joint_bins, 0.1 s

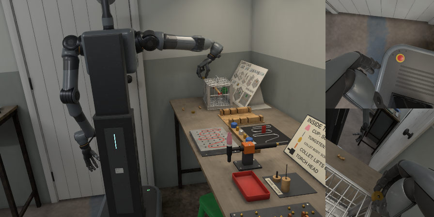R joints 17 80 -19 64 119 -96 -108, 419 -577 1013, 0 0 -100, -1 100 0, 15, tips 15 31 123, 25 63 124, 6 62 124, -14 43 56. L joints -30 8 -17 63 26 -35 40, 70 200 540, -40 -64 -65, -47 -47 75, 96, tips 17 13 122, 29 -106 123, 6 -107 125, -18 -107 121. Torso joints 780. Base. Camera -1501 -319 1440, 95 3 -32, 1 -100 -7

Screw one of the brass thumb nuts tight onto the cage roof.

128 128 128 128 128 128 129 1 128 128 128 128 128 128 128 128 128 128 128 128 128 128 128 128 128 128 128 255 128 128 128 128 128 128 128 128 128 128 128 128 128 128 128 128
